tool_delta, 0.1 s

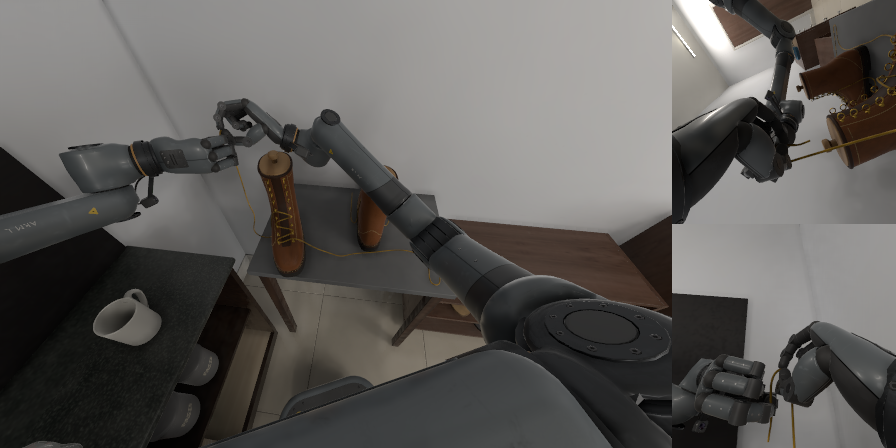R -254 238 470, -94 18 -30, -31 -83 46, 0, tips 17 38 108, 24 51 109, 6 45 65, -13 42 58. L -240 280 456, 39 24 89, -92 15 36, 0, tips 17 -39 108, 24 -50 109, 6 -44 73, -13 -40 65. Base. Camera 630, 0 76 65, 100 0 0

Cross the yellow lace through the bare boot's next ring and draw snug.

R500500500500500500501t501505498i500495497m500500500r500499500 Lt501495498i499505497m500500497r500500497 B500500500
